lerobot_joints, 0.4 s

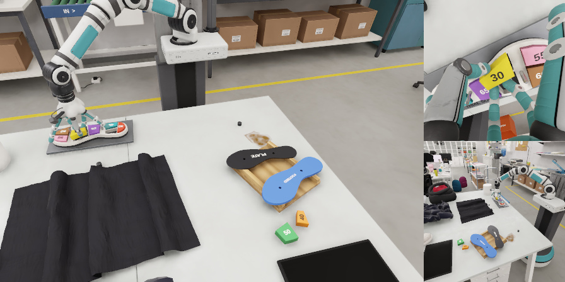R joints 52 56 68 0 56 119, 476 -530 79, 0 0 -100, -99 -15 0, 29, tips 0 -24 147, 104 -34 137, 13 18 146, -13 17 147, -107 -35 134. Torso joints 715. Base. Camera 1434 -246 765, -72 22 -66, 27 96 2
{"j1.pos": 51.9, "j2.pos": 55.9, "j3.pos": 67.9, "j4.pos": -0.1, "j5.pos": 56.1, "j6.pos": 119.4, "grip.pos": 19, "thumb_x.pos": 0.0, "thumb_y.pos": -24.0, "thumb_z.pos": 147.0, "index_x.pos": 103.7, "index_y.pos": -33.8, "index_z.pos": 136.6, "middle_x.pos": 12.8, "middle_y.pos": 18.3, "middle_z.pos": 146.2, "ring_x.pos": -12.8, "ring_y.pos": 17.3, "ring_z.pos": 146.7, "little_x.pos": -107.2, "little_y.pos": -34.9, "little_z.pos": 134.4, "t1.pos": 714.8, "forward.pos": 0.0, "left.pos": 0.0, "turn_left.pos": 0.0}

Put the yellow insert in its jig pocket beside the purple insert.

{"j1.pos": 52.6, "j2.pos": 54.7, "j3.pos": 69.7, "j4.pos": -0.1, "j5.pos": 55.5, "j6.pos": 118.6, "grip.pos": 9, "thumb_x.pos": 0.0, "thumb_y.pos": -20.2, "thumb_z.pos": 145.5, "index_x.pos": 103.7, "index_y.pos": -33.7, "index_z.pos": 136.7, "middle_x.pos": 13.0, "middle_y.pos": 15.3, "middle_z.pos": 145.8, "ring_x.pos": -12.2, "ring_y.pos": 14.9, "ring_z.pos": 145.9, "little_x.pos": -107.7, "little_y.pos": -34.5, "little_z.pos": 134.0, "t1.pos": 714.7, "forward.pos": 0.0, "left.pos": 0.0, "turn_left.pos": 0.0}
